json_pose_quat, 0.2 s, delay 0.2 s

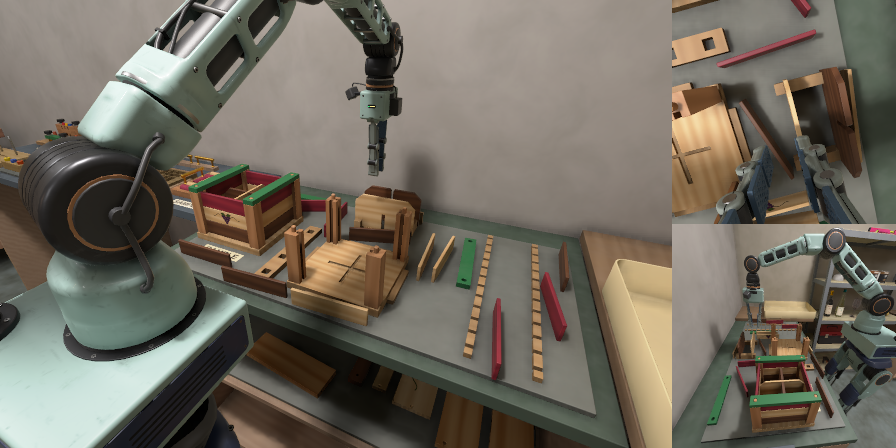R 649 -67 214, 2 0 -100, 100 1 2, 26. Base. Camera -140 -348 496, 78 40 -48, 45 -90 -1
{"arm": {"position": [0.649, -0.067, 0.214], "rotation": [0.008, 0.704, 0.710, 0.010], "gripper": 0.026}, "base": [0.000, 0.000, 0.000]}

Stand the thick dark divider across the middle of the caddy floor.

{"arm": {"position": [0.729, -0.086, 0.166], "rotation": [0.016, 0.704, 0.710, 0.015]}}
